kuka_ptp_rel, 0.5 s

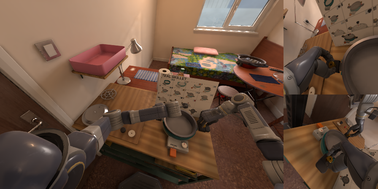R joints 41 65 -65 50 91 -101 -103, 519 -270 105, 0 -1 -100, -34 94 0, 17, tips 15 29 124, 24 60 125, 6 62 126, -10 40 62, -21 40 56. L joints 3 53 -69 81 12 -105 92, 519 13 105, -1 0 -100, -84 -55 1, 18, tips 16 -29 124, 24 -61 125, 6 -62 125, -9 -40 61, -20 -39 55. Torso joints 609. Base. Camera 113 23 674, 69 21 -69, 30 -96 0

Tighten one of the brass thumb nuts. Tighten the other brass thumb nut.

R: PTP_REL {A1 17.03, A2 -11.57, A3 -1.22, A4 27.19, A5 -13.90, A6 21.41, A7 48.28}
R: GRIP(2.3)
R: SET_thumb({thumb_x 0.6, thumb_y 3.8, thumb_z -1.5})
R: SET_index({index_x -0.6, index_y -1.8, index_z -1.1})
R: SET_middle({middle_x -0.5, middle_y -1.4, middle_z -1.5})
R: SET_ring({ring_x 0.1, ring_y 0.4, ring_z -2.9})
R: SET_little({little_x -0.7, little_y 0.9, little_z -3.7})
L: PTP_REL {A1 20.93, A2 0.62, A3 -10.07, A4 11.42, A5 15.11, A6 29.97, A7 -43.78}
L: GRIP(2.6)
L: SET_thumb({thumb_x -0.5, thumb_y -4.5, thumb_z -0.8})
L: SET_index({index_x -0.1, index_y 1.3, index_z -0.3})
L: SET_middle({middle_x 0.1, middle_y 1.0, middle_z -0.1})
L: SET_ring({ring_x 0.1, ring_y -0.8, ring_z -2.2})
L: SET_little({little_x -0.5, little_y -0.6, little_z -1.9})
